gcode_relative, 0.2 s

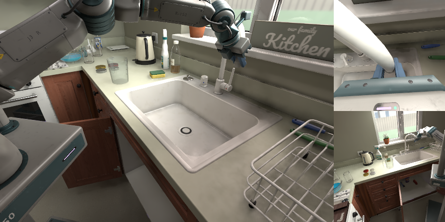R 691 531 1131, 49 49 -73, 71 -70 0, 23. Camera 541 -181 1318, -16 84 -52, 98 20 0

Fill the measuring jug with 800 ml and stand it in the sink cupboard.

G91 G1 X-20.0 Y-1.8 Z0.0 A0.0 B0.0 C0.0 S18.9
